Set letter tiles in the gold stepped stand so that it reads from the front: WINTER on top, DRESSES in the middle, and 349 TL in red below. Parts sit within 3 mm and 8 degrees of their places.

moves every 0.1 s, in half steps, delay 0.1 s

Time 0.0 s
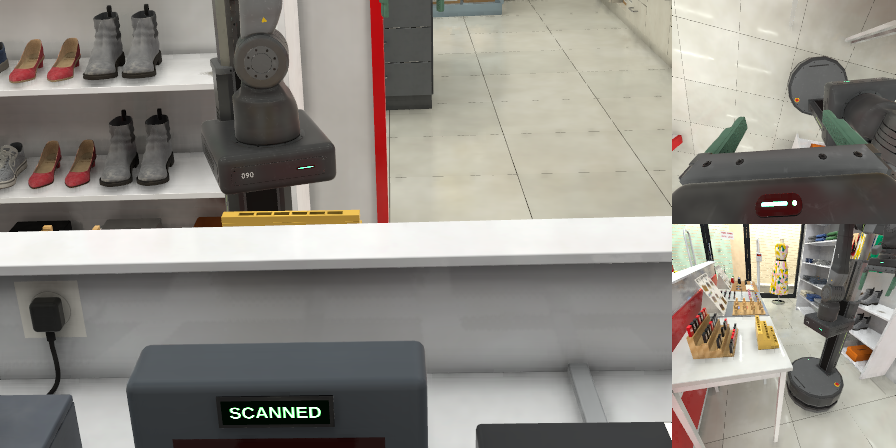C523 R532597757500600500403500475110e445510769

hold
B503503495
B510511482
R502500498 B519522465
B527531451
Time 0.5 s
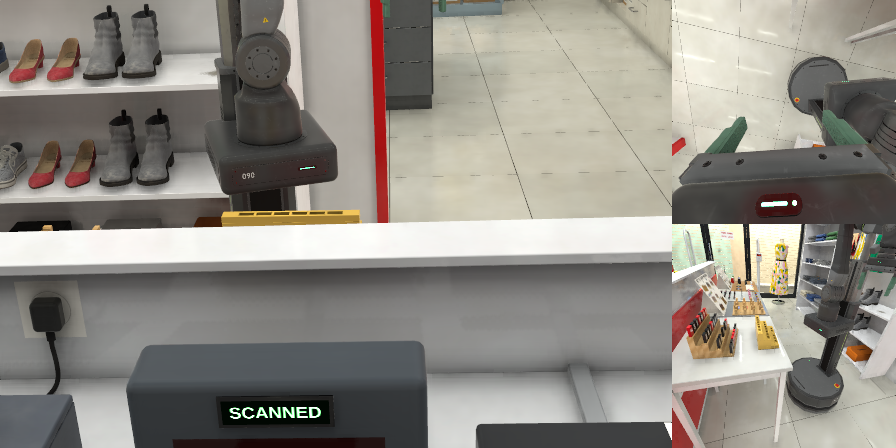C523 R534596752500600500402500479110e447510768

B534537440
B537539434
B537539434
B534536440
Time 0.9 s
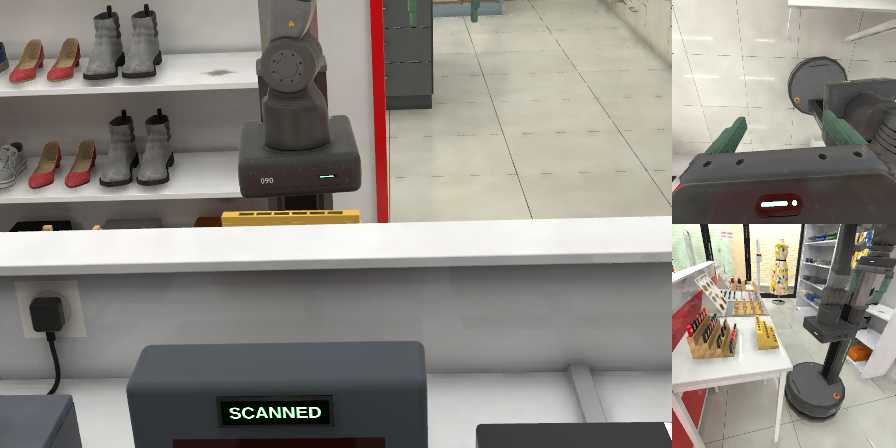C523 R546597726500600500400500497110e462510758

B529531450
B520522463
B510512480
R494498504
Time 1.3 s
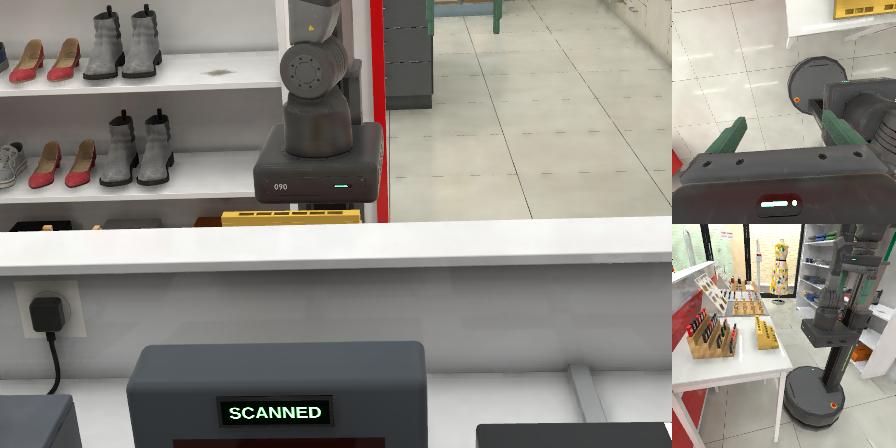C523 R552597704500600500401500511110e473510747

hold
hold
hold
hold
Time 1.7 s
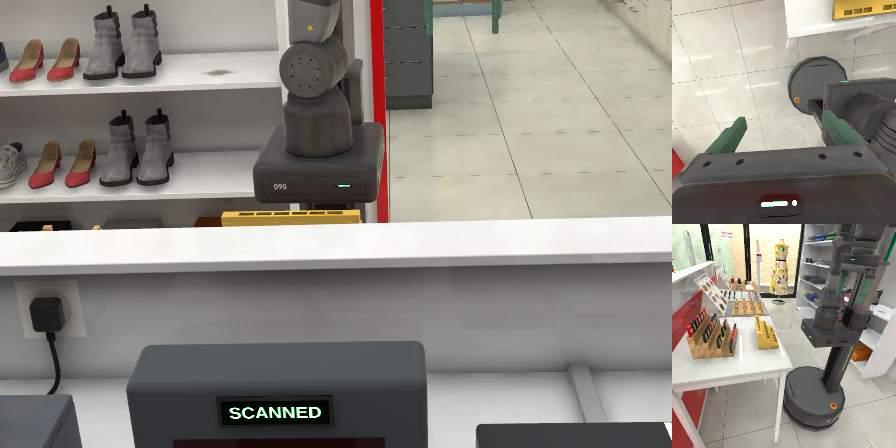C523 R551597705500600500401500511110e474510747

hold
R496500498500498500460
R484500492496486504460
R470500481494472508460
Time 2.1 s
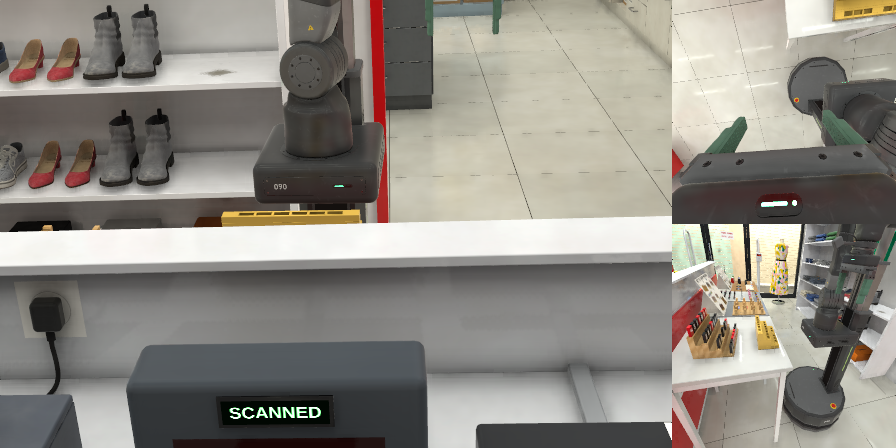C523 R551597704499600500400500509110e474510747

R455502471494466510500
R441504463492466510460
R433506457492466510460
R429508454492466510460
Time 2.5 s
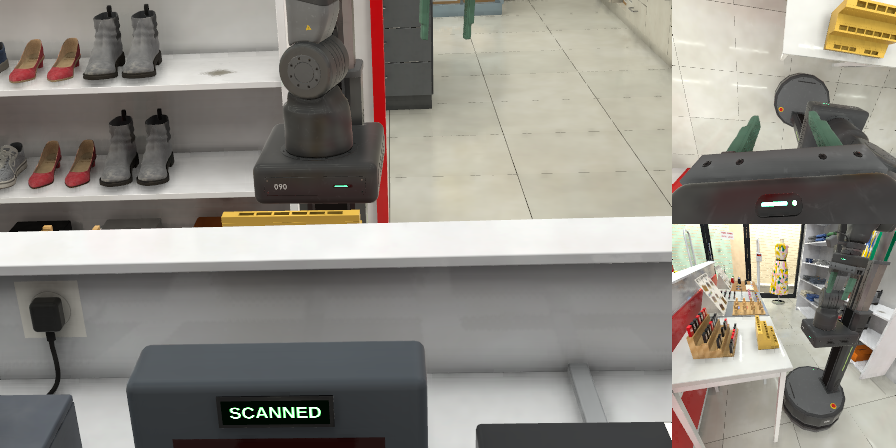C523 R540597698494600493402493484070e471510748

R427514452492466510460
R425516452492466510460
R425518452492466510500
R427520452490466510462
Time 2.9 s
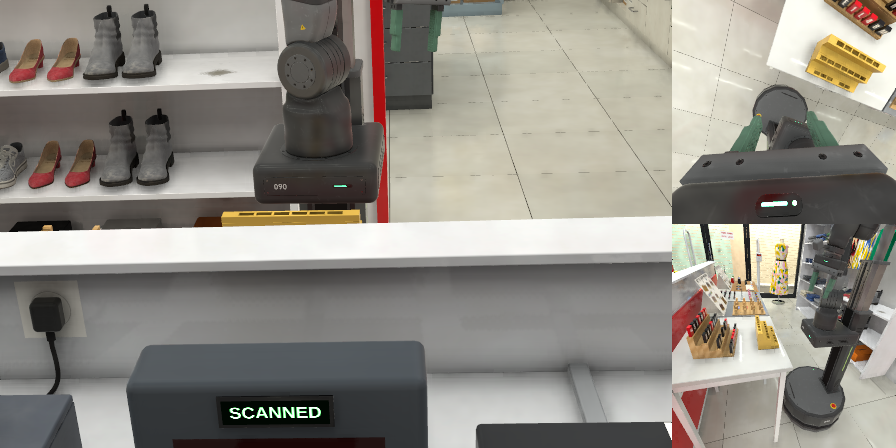C523 R525600688490598486409485460053e466511752

R429524452490466510500
R429528452492466510500
R431530452492466510500
R431532454490466510500
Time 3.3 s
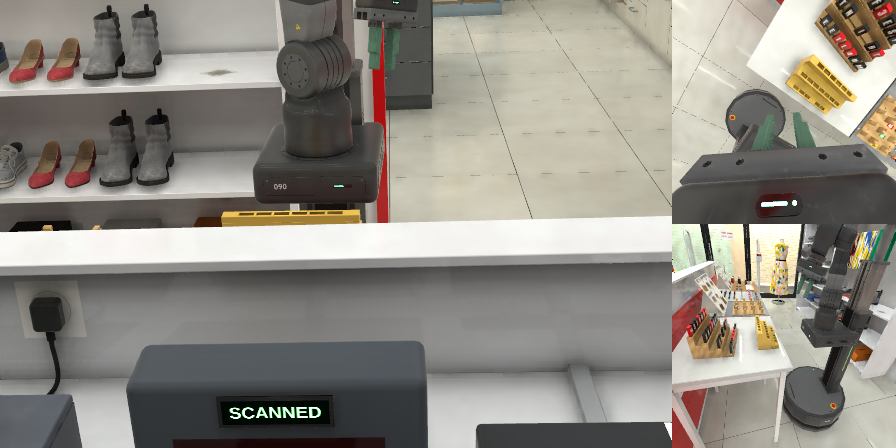C523 R509606678488597478424476440026e465512757

R433534455490466510500
R433536455492466510500
R435538455492466510500
R437540457490466510500
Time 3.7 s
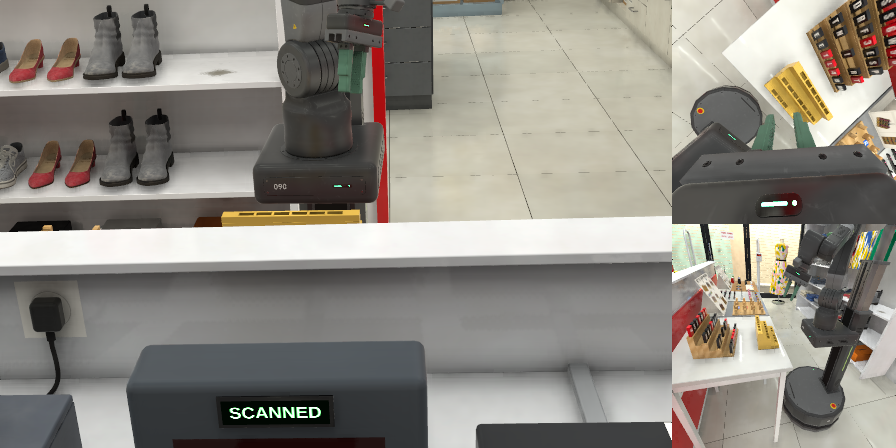C523 R495613668488594469443468424026e469511759

R439542457490466510500
R441544459492466510500
R445542461492466510500
R451538465490466510500
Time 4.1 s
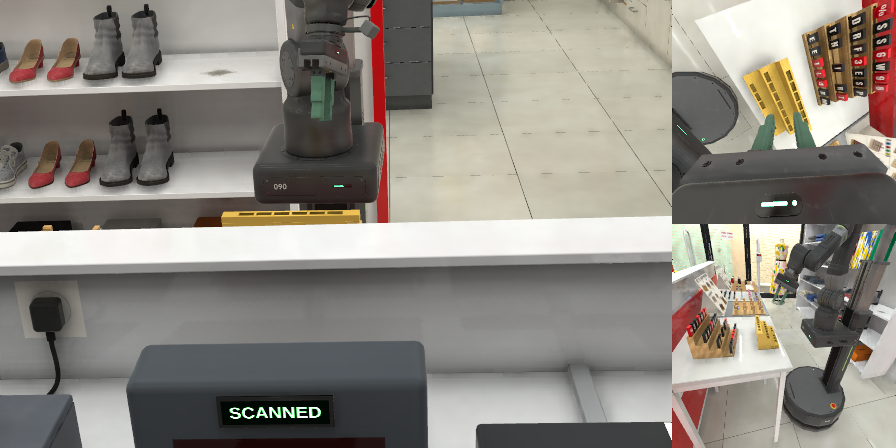C523 R482623660491592461467460415026e476510753

R463530473490466510500
R474520479492468508500
R486510490494480506500
R494504496
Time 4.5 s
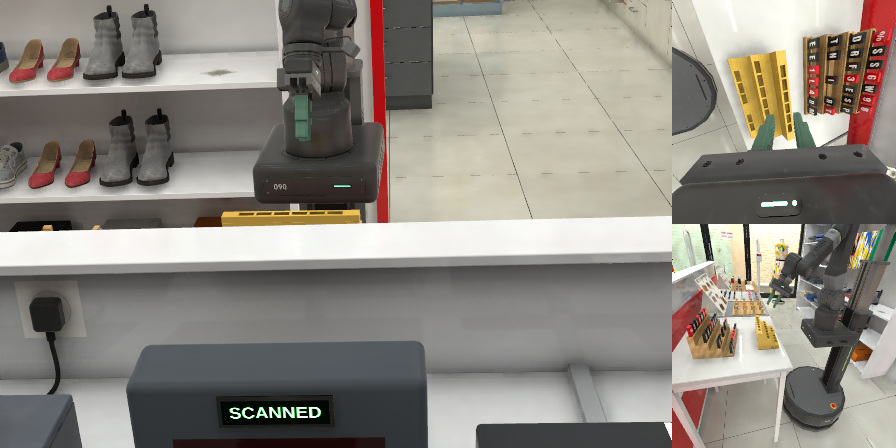C523 R474628654496589454490454412026e480510745

hold
hold
hold
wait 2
R498502482504500498500
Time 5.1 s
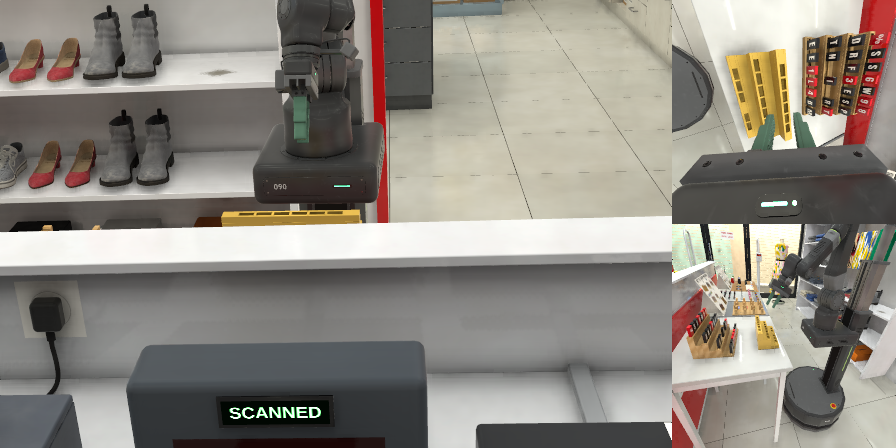C523 R474629654495588453492453412026e480510744

R497506462508500498500
R495512436514502498500
R494514416518502498500
R492518404518502498500
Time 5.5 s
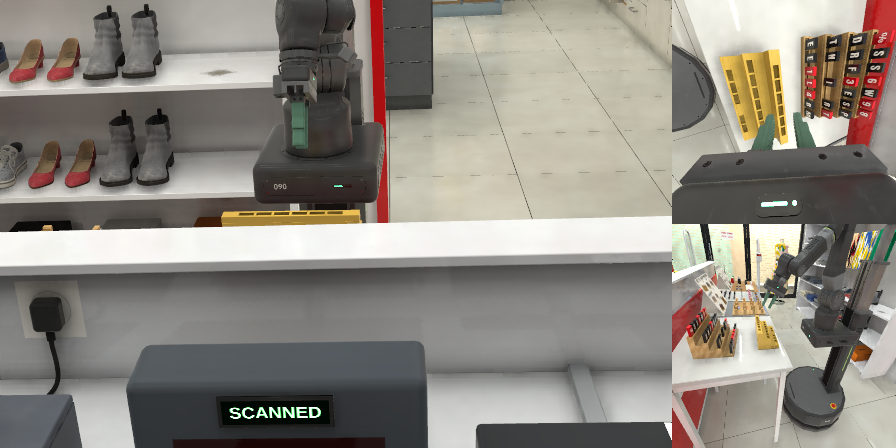C523 R473630647496591458491458410026e481510734

R490518400518502498500
R490518400518502498500
R492516402518500498500
R492516402518500498500
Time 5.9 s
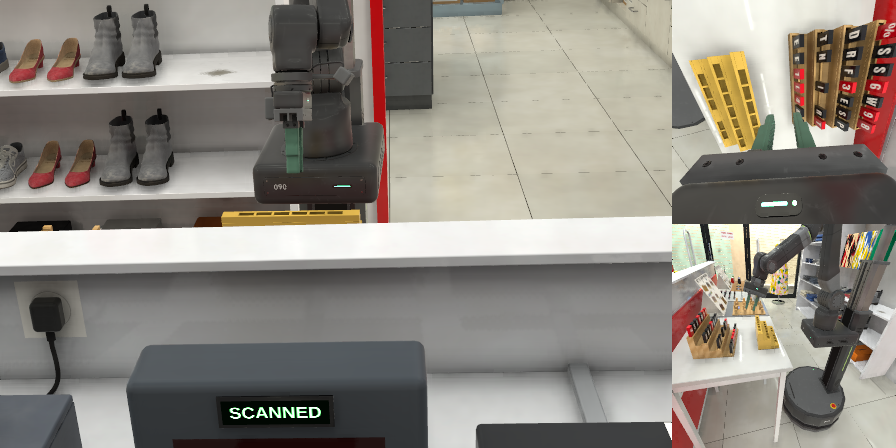C523 R471634625497596472489471405026e483516710

R490518402518502498500
R490518402518502498500
R492518402516502498500
R492518404516502498500
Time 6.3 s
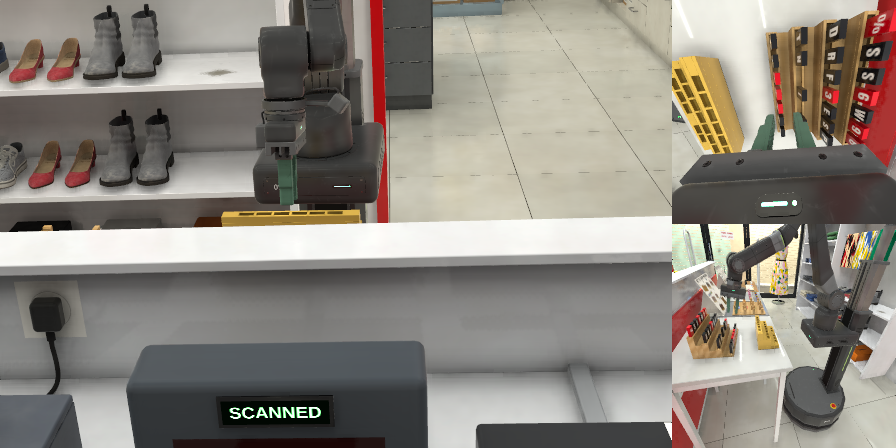C523 R469638603499599486488486402026e482527687

R492520406516502498500
R492522416514500498500
R493524432510500498500
R497526462
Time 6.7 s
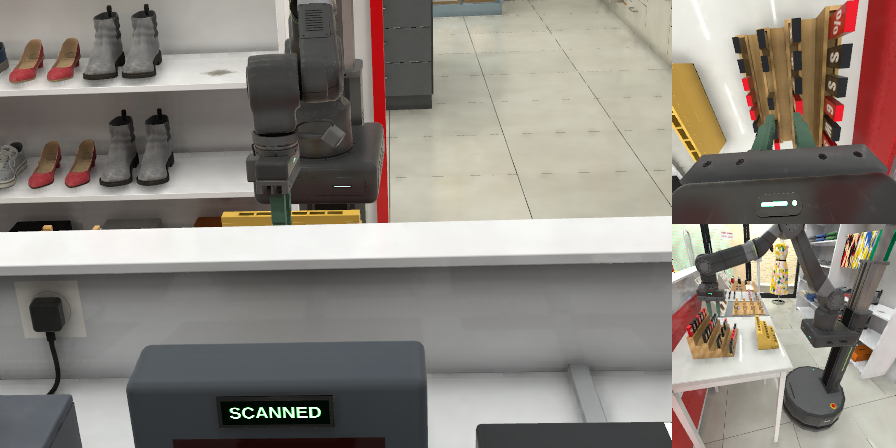C523 R467643583500600498487498401026e481544666

R498530488
R500518500
hold
hold
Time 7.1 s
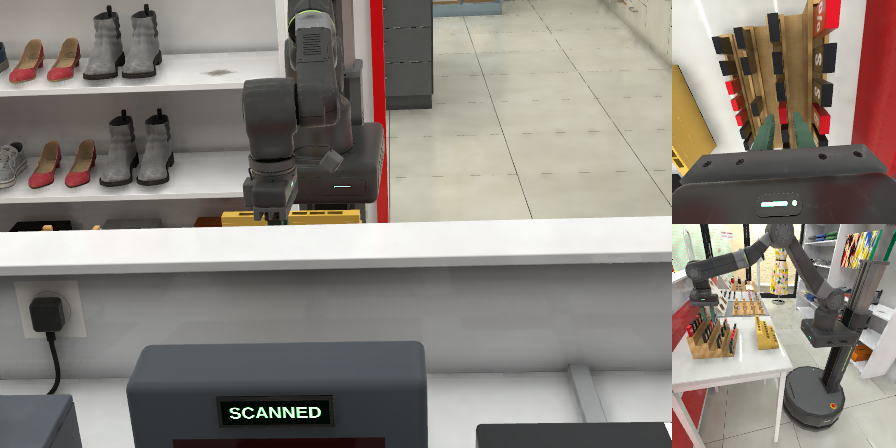C523 R467649578501600501487501401026e481550660

hold
hold
hold
R500498504
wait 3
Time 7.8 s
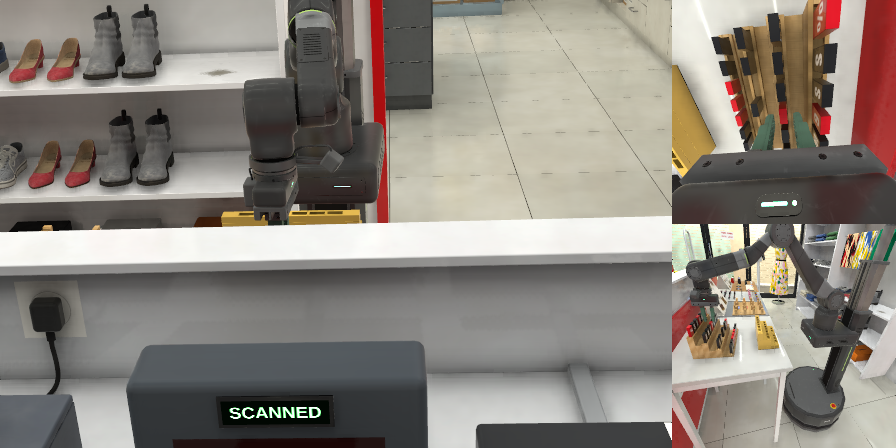C523 R467648578501600500487500401026e481550661

R500512504
R500526504
R500534504
R500530504
R500518504
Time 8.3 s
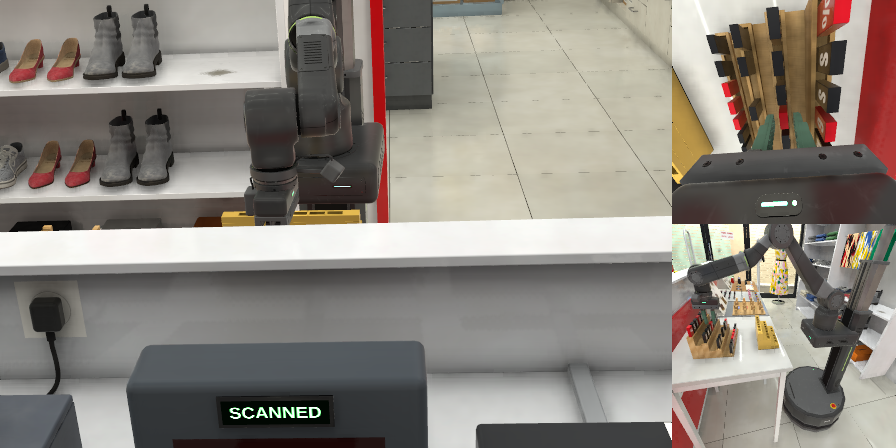C523 R467653578501600500487500401026e481552659

hold
hold
R500498502500500502481
hold
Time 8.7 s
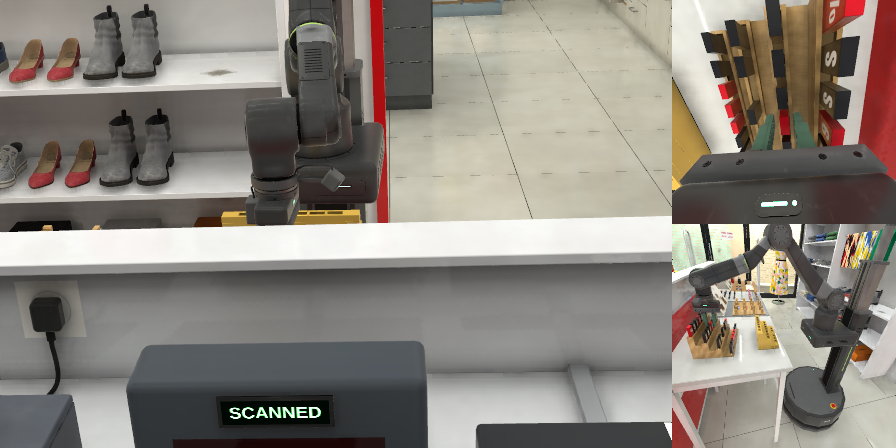C523 R467656578501600500487500401026e481553659

R500498502500500500500
hold
hold
hold
